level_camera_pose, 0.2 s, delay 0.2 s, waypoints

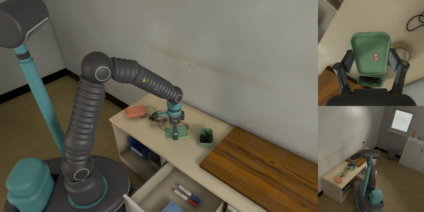R 42 816 835, 0 100 0, -8 0 100, 77. Camera 1282, -3 61 79, 100 4 0
R511704459500600500492500600077

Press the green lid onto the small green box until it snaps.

R519703459500600500463500593072
